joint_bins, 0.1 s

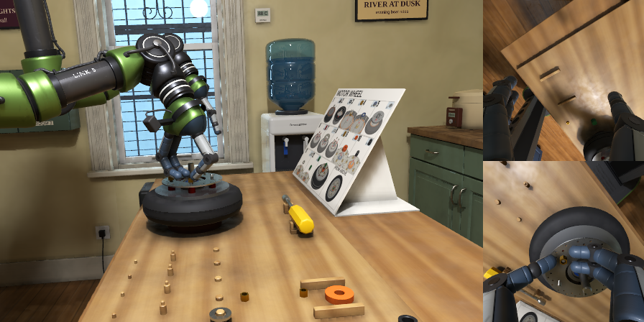R joints -34 -1 107 -38 -93 -111, 441 -57 115, 0 1 -100, -76 65 1, 16, tips 0 -17 129, 12 15 130, -12 16 131. L joints 30 -2 117 35 -94 125, 445 361 169, 0 0 -100, 83 -56 0, 126, tips 0 75 145, 12 -74 147, -12 -74 146. Torso joints 777. Base. Camera 486 -800 284, 7 98 -18, 100 -8 -4

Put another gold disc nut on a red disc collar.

132 128 132 128 126 123 32 128 128 128 128 128 128 128 128 128 128 128 128 128 128 128 255 128 128 128 128 128 128 128 128 128 128 128 128 128
